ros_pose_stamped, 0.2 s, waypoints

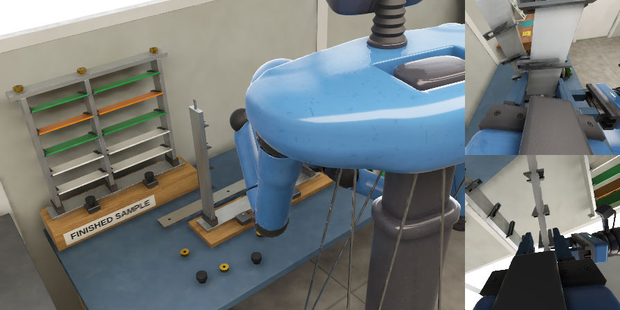R 462 -27 263, 98 21 3, -21 93 31, 42. L 505 -32 335, 22 -92 -32, -95 -13 -29, 56. Base. Camera -755 605 1074, 81 -26 -52, -35 -93 -7
right_pose: {position: {x: 0.4624, y: -0.0268, z: 0.2629}, orientation: {x: 0.036, y: 0.697, z: 0.185, w: 0.692}}
right_gripper: {position: 0.0416}
left_pose: {position: {x: 0.5051, y: -0.0318, z: 0.3345}, orientation: {x: 0.552, y: -0.595, z: 0.508, w: 0.287}}
left_gripper: {position: 0.0556}
base: {forward: 0.0000, left: 0.0000, turn_left: 0.000}

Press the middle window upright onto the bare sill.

right_pose: {position: {x: 0.4617, y: -0.0267, z: 0.2627}, orientation: {x: 0.036, y: 0.697, z: 0.185, w: 0.692}}
left_pose: {position: {x: 0.5018, y: -0.0345, z: 0.3305}, orientation: {x: 0.552, y: -0.595, z: 0.507, w: 0.290}}
left_gripper: {position: 0.0457}
base: {forward: -0.0001, left: 0.0000, turn_left: 0.001}
